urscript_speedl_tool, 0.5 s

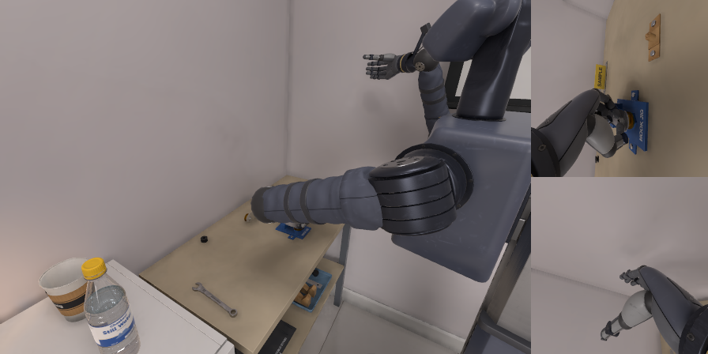R 395 -8 1094, -87 -7 50, 47 26 84, 96, tips 15 -12 123, 21 106 124, 4 106 125, -13 107 122, -28 104 102. L 112 575 860, -55 83 -8, 20 4 -98, 2, tips 18 -33 106, 19 -58 107, 7 -43 71, -10 -40 63, -21 -39 56. Base. Camera 603, -1 39 92, 100 1 0

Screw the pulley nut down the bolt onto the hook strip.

speedl(in_tool([0.000, 0.000, 0.000, 0.00, 0.00, 0.00]), a=5) # right
rq_move(0) # right
set_thumb([0.000, 0.000, 0.000]) # right
set_index([0.000, 0.000, 0.000]) # right
set_middle([0.000, 0.000, 0.000]) # right
set_ring([0.000, 0.000, 0.000]) # right
set_little([0.000, 0.000, 0.000]) # right
speedl(in_tool([0.010, -0.014, -0.006, 1.05, 0.08, 1.63]), a=5) # left
rq_move(254) # left
set_thumb([0.000, 0.000, 0.000]) # left
set_index([0.000, 0.000, 0.000]) # left
set_middle([0.000, 0.000, -0.010]) # left
set_ring([0.000, 0.000, -0.006]) # left
set_little([0.000, -0.001, -0.005]) # left
set_base([0.000, 0.000, 0.000])
